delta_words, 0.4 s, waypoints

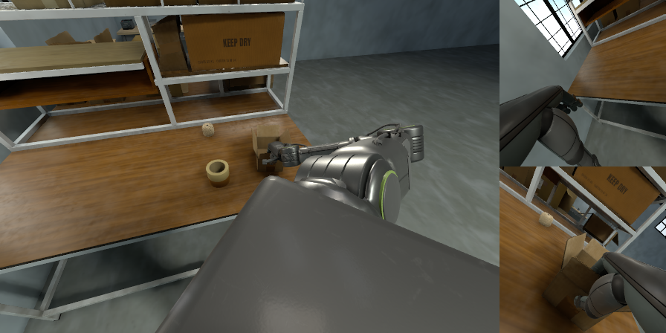R 112 658 685, -5 96 26, -17 -27 95, 2, tips 18 45 148, 25 66 150, 5 64 148, -16 61 145, -33 62 130. L -717 476 28, 0 100 0, 86 0 -50, 114, tips 18 13 147, 25 -124 148, 5 -124 149, -15 -125 145, -33 -123 122. Camera 744, 0 72 70, 100 0 0

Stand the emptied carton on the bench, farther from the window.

R right 0 tipaway 0 open 20t500489500i500511499m500512500r501512500l499514500 L right 0 tipaway 0
